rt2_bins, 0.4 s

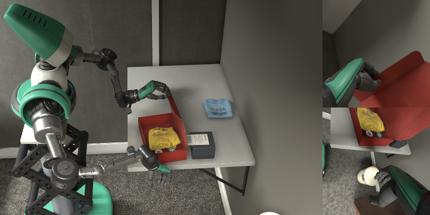R 464 -332 62, -12 -26 -96, 68 68 -27, 50, tips 15 14 125, 21 79 125, 4 79 125, -13 80 121, -28 82 109. L 553 32 276, 93 0 -38, -38 0 -93, 0, tips 15 -38 124, 21 -53 125, 4 -53 124, -13 -50 122, -28 -55 110. Base. Camera 376 -1496 1381, 8 79 -61, 100 -10 0

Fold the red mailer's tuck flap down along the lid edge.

0 136 203 152 176 123 222 121 128 128 128 128 128 128 128 128 128 128 128 128 128 128 128 128 128 128 128 128 128 254 128 128 128 128 128 129 128 128 128 128 128 127 128 128 128 128 128 128
